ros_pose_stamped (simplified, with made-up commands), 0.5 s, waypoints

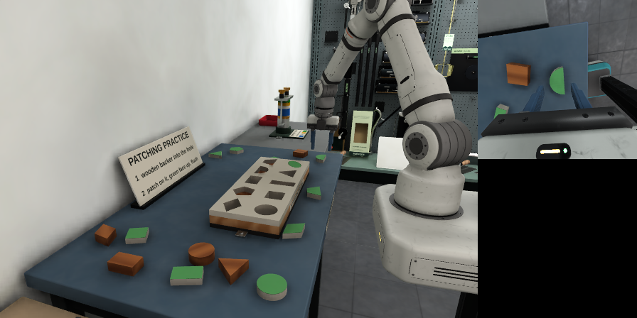R 338 -407 55, 0 0 -100, -99 11 0, 53. Base. Camera 294 863 420, 27 -91 -32, -96 -28 -1
pose: {position: {x: 0.3381, y: -0.4073, z: 0.0551}, orientation: {x: 0.666, y: -0.746, z: 0.001, w: 0.000}}
gripper: {position: 0.0534}
base: {forward: 0.0000, left: 0.0000, turn_left: 0.000}

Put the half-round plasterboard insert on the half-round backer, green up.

pose: {position: {x: 0.3390, y: -0.4069, z: 0.0216}, orientation: {x: 0.668, y: -0.744, z: 0.001, w: 0.000}}
gripper: {position: 0.0494}
base: {forward: 0.0002, left: 0.0000, turn_left: 0.000}
